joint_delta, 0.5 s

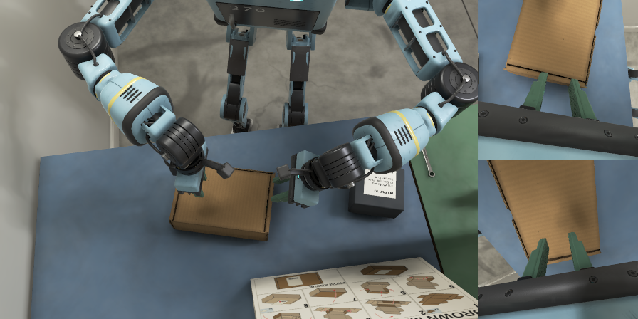R joints 121 24 -89 82 92 -87 -33, 584 -101 138, 6 8 -99, 100 1 6, 32. L joints 110 35 -81 89 103 -67 -39, 568 79 127, 2 -55 -84, -100 -2 -1, 34. Torso joints 386. Base. Camera 909 62 1098, -38 -8 -92, -14 99 -3

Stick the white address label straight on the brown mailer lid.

R498470528339539469368468 L515500512501509481508500 B500500500
